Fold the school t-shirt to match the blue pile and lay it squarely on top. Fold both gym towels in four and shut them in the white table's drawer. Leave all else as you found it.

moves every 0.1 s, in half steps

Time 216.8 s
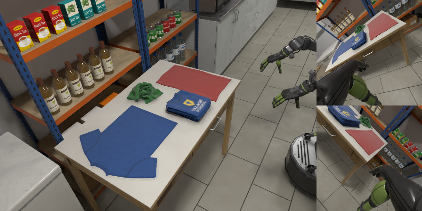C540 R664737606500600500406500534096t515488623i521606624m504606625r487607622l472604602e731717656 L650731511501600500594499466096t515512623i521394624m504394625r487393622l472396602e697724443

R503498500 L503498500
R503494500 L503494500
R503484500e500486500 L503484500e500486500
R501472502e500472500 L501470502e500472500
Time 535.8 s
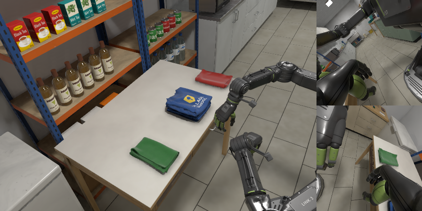C540 R561722468519598510413521455030t515524624i521569625m504570626r488570622l472572609e638678514 L584726431514598516437521425031t515476624i521430625m504431626r488430622l472428609e564694334

R508502507499504506500t500497500i500503500m500503500r500503500l500503500
R512506513497508510500
R516510521497510512500
R516512521496512515500
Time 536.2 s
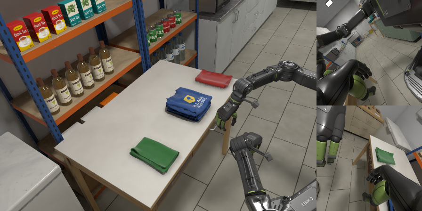C540 R563724471512599507410514460036t515521624i521572626m504572626r488573622l472575609e642680519 L584726431514598516437521425031t515476624i521430625m504431626r488430622l472428609e564694334

R518516524496514518500
R519520526496514518500
R520522530496516521500
R521524532494518522500
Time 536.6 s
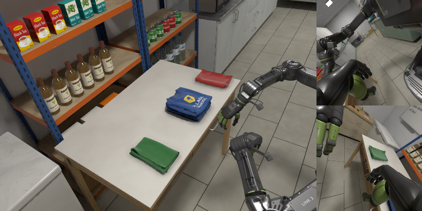C540 R566729477498600503404499470036t515521624i521572626m504573626r488573622l472575609e652684526 L584726431514598516437521425031t515476624i521430625m504431626r488430622l472428609e564694334

R522528533494520525500
R524530535494520525500
R523532538494520525500
R523534538493520528500
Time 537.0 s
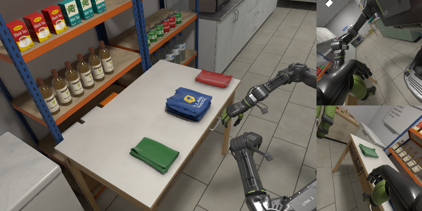C540 R570735485479598500403480485036t515521624i521572626m504573626r488573622l472575609e665693532 L584726431514598516437521425031t515476624i521430625m504431626r488430622l472428609e564694334

R523538538494522529500
R523538538494524529500
R522540536497524530500
R522542536503522530500
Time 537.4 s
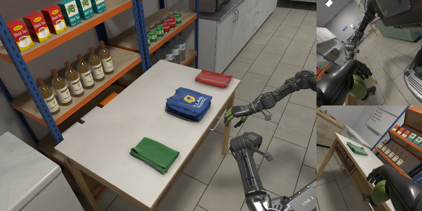C540 R573744492459591502409459503036t515521624i521572626m504573626r488573622l472575609e679707533 L584726431514598516437521425031t515476624i521430625m504431626r488430622l472428609e564694334

R517536530505518524500
R514528522506514518500e533540488
R512524519506512515500
R513526520505514516500
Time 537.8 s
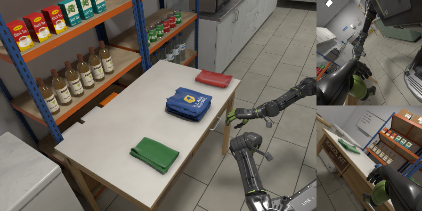C540 R576750498447584510416446510036t515521624i521572626m504573626r488573622l472575609e688717530 L584726431514598516437521425031t515476624i521430625m504431626r488430622l472428609e564694334

R513534528506518521500
R515544534508520527500
R516550535507522530500
R514550535506522528500
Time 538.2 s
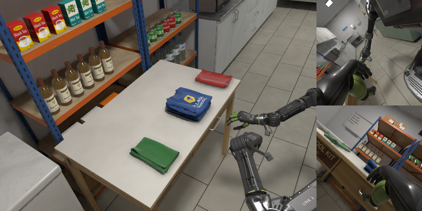C540 R578759506435572522430431520036t515521624i521572626m504573626r488573622l472575609e696730522 L584726431514598516437521425031t515476624i521430625m504431626r488430622l472428609e564694334

R508546531508522527500e519556448
R506544528508522527500e505550451
R502540526508520524500
R498536524510518523500
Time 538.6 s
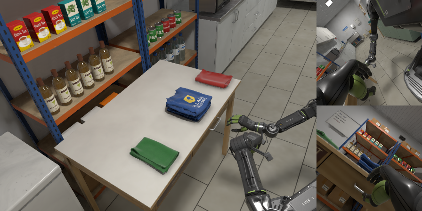C540 R579769513427558536448419525036t515521624i521572626m504573626r488573622l472575609e699741512 L584726431514598516437521425031t515476624i521430625m504431626r488430622l472428609e564694334

R492530523510516520500
R488528524509514518500
R484524525509512516500
R484520522507510512500
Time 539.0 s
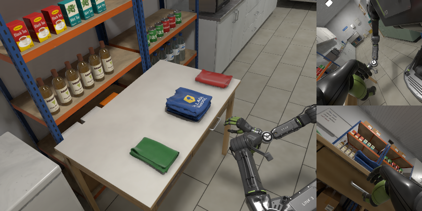C540 R575774518425546547461411524036t515521624i521572626m504573626r488573622l472575609e692746505 L584726431514598516437521425031t515476624i521430625m504431626r488430622l472428609e564694334

R486516518506510511500
R488514514506508508500
R493506508504504505500
R498500504501502502500
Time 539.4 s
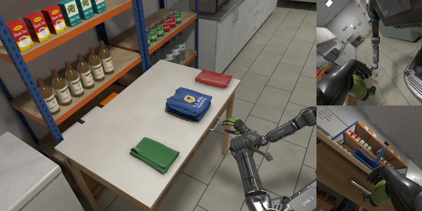C540 R573777521425541552467409523036t515521624i521572626m504573626r488573622l472575609e686748502 L584726431514598516437521425031t515476624i521430625m504431626r488430622l472428609e564694334

hold
hold
R496500505
R490504510
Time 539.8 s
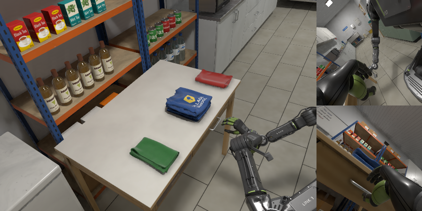C540 R572777522425541552467409523036t515521624i521572626m504573626r488573622l472575609e686748502 L584726431514598516437521425031t515476624i521430625m504431626r488430622l472428609e564694334

R484506515
R482506519
R478506521
R477508522
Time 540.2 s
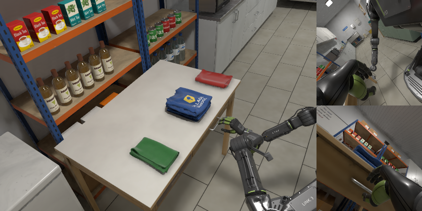C540 R567779526425541552467409523036t515521624i521572626m504573626r488573622l472575609e680747501 L584726431514598516437521425031t515476624i521430625m504431626r488430622l472428609e564694334

R476508521
R479508518
R484506515
R488504514
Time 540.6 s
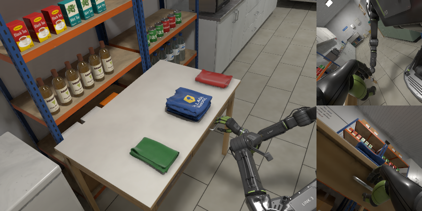C540 R563781530425541552466409523036t515521624i521572626m504573626r488573622l472575609e673746500 L584726431514598516437521425031t515476624i521430625m504431626r488430622l472428609e564694334

hold
R500498503
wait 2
Rt500506500i500495500m500494500r500494500l500494500
hold
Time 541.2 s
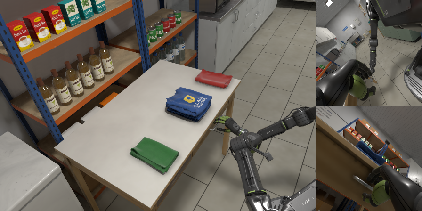C540 R562781530425541552466409523035t515522624i521572626m504572626r488572622l472574609e672745500 L584726431514598516437521425031t515476624i521430625m504431626r488430622l472428609e564694334

Ri500494500m500494500r500494500l500494500
Rt500505500i500494500m500494500r500494500l500495500
Rt500504500i500494500m500494500r500494500l500495500
Rt500504500i500494500m500494500r500494500l500495500
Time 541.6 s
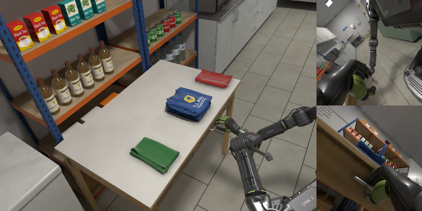C540 R562781530425541552466409523020t515529624i521564626m504563626r488563622l472566609e672745500 L584726431514598516437521425031t515476624i521430625m504431626r488430622l472428609e564694334

Rt500504500i500494500m500494500r500494500l500495500
Rt500504500i500494500m500494500r500494500l500495500
Rt500504500i500494500m500494500r500494499l500495500
Rt499505500i500494499m500499499r500499499l500495500
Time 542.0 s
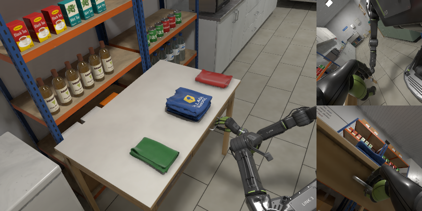C540 R562781530425541552467409523009t516533624i521557626m504557626r487557622l472560609e672745500 L584726431514598516437521425031t515476624i521430625m504431626r488430622l472428609e564694334

Rt499505500i500499499l500495500
Rt500501500i500497499m500497499r500499499l500492500
Rt501513495i499490497m500493498r500498499
Rt503524489i498483494m501489496r501496499
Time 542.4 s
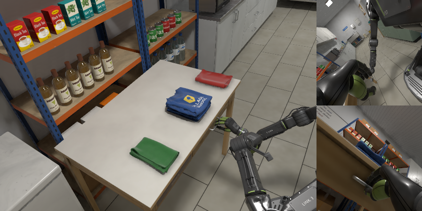C540 R562781530425541552466409523006t515536625i521556626m504557626r487558622l472552609e672745500 L584726431514598516437521425031t515476624i521430625m504431626r488430622l472428609e564694334

Rt504533483i498479490m501488494r501495498
Rt504531484
Rt504531484m500488494
Ri498480491
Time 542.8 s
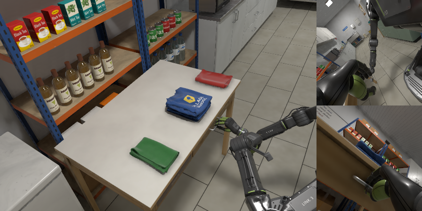C540 R562781531425541552466409523002t516538624i522554625m504555625r488557621l472550609e672745500 L584726431514598516437521425031t515476624i521430625m504431626r488430622l472428609e564694334

hold
hold
hold
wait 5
R509498498
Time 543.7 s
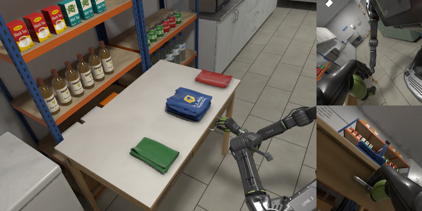C540 R562781530425541552466409523002t514538623i518554625m503555625r488557621l472550609e672745500 L584726431514598516437521425031t515476624i521430625m504431626r488430622l472428609e564694334

R514498495
R520498490
R525498486
R530498483
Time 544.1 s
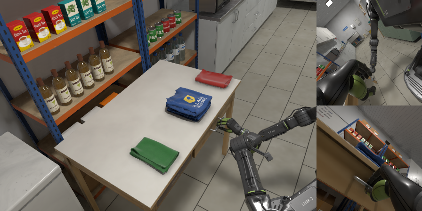C540 R565781528425541552466409523002t514538623i518554625m503555625r488557621l472550609e675746500 L584726431514598516437521425031t515476624i521430625m504431626r488430622l472428609e564694334

R531498482
R533498480
R536498478
R539498476
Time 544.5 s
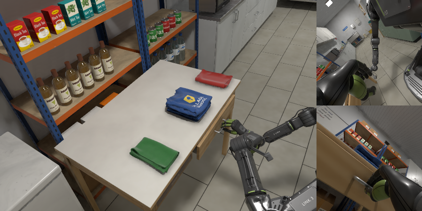C540 R571781524425541552466409523002t514538623i518554625m503555625r488557621l472550609e683748501 L584726431514598516437521425031t515476624i521430625m504431626r488430622l472428609e564694334

R541498474
R541498474
R542498473
R543498470
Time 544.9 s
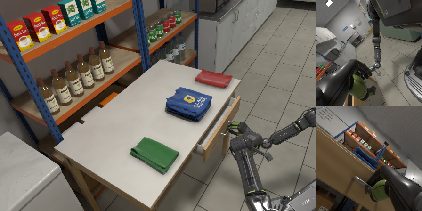C540 R579781518425541552466409523002t514538623i518554625m503555625r488557621l472550609e691749501 L584726431514598516437521425031t515476624i521430625m504431626r488430622l472428609e564694334

R543498470
R543498470
R543498470
R543498470
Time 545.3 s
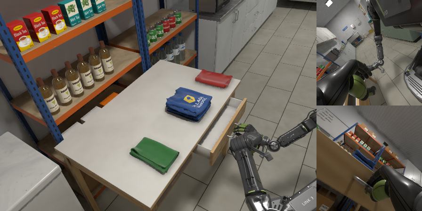C540 R588781512425541552466409523002t514538623i518554625m503555625r488557621l472550609e699750500 L584726431514598516437521425031t515476624i521430625m504431626r488430622l472428609e564694334

R543498470
R543498470
R541498472
R540498473
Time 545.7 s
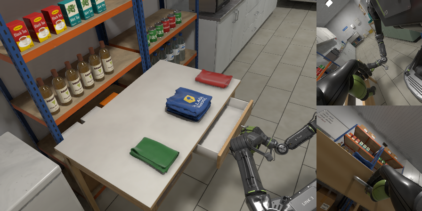C540 R597781506425541552466409523002t514538623i517554625m503555625r488557621l472550609e706749499 L584726431514598516437521425031t515476624i521430625m504431626r488430622l472428609e564694334

R535498474
R534498475
R532498476
R530496477
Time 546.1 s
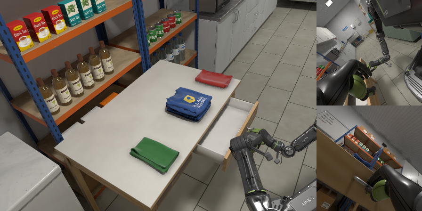C540 R604781502425541552466409523002t514538623i517554625m503555625r488557621l472550609e711749498 L584726431514598516437521425031t515476624i521430625m504431626r488430622l472428609e564694334

R527496480
R522498483
R519498486
R513498488
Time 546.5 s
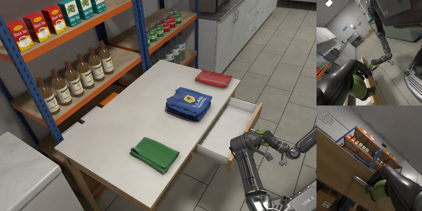C540 R609781498425541552466409523002t514538623i517554625m503555625r488557621l472550609e715749497 L584726431514598516437521425031t515476624i521430625m504431626r488430622l472428609e564694334

hold
hold
hold
R502496496
R505496494
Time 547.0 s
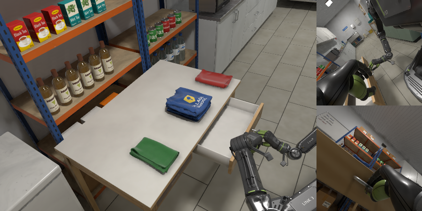C540 R610781498425541552466409523002t514538623i517554625m503555625r488557621l472550609e715749497 L584726431514598516437521425031t515476624i521430625m504431626r488430622l472428609e564694334

R510498493
R511498492
R510496490
R510496490
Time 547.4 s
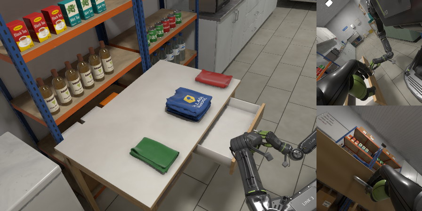C540 R612781496425541552466409523002t514538623i517554625m503555625r488557621l472550609e717748497 L584726431514598516437521425031t515476624i521430625m504431626r488430622l472428609e564694334

R511498492
R511498492
R510496490
R510496490
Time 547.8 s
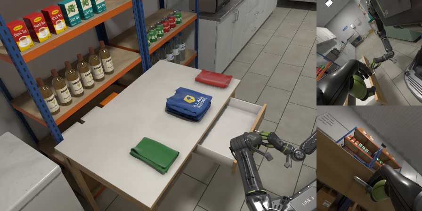C540 R614781495425541552466409523002t514538623i517554625m503555625r488557621l472550609e718748496 L584726431514598516437521425031t515476624i521430625m504431626r488430622l472428609e564694334

R511498492
R511498492
R510496490
R508496491
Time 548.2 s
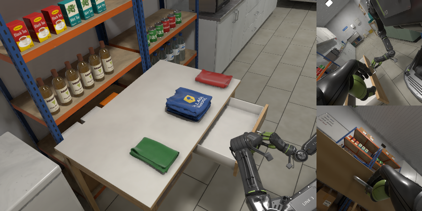C540 R616781493425541552466409523002t514538623i517554625m503555625r488557621l472550609e719748496 L584726431514598516437521425031t515476624i521430625m504431626r488430622l472428609e564694334

R510498493
R511498492
R510496490
R510496490
